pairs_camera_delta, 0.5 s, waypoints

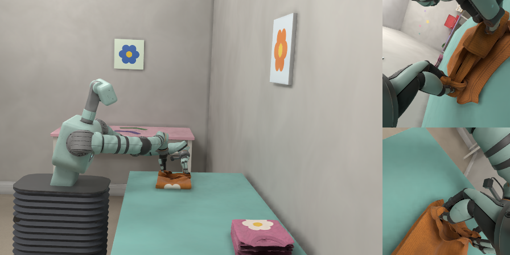R -162 256 2468, 4 98 -22, 10 21 97, 0, tips 12 32 105, 18 43 105, 5 45 106. L -25 266 2472, 22 94 -25, -1 26 97, 1, tips 13 -30 106, 17 -44 106, 7 -43 107. Base. Camera 656, 4 -99 -14

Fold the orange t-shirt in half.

R: position x=+0 y=+0 z=+0 rotation rx=+0.4 ry=+0.0 rz=+0.4 thumb thumb_x=+6 thumb_y=+34 thumb_z=-20 index index_x=-3 index_y=-22 index_z=-12 middle middle_x=+0 middle_y=-14 middle_z=-8 | L: position x=+0 y=+0 z=+0 rotation rx=+0.4 ry=+0.0 rz=-0.4 grip=-1 thumb thumb_x=+2 thumb_y=-21 thumb_z=-8 index index_x=-1 index_y=+12 index_z=-5 middle middle_x=-3 middle_y=+9 middle_z=-5 | base forward=+0 left=+0 turn_left=+0.0
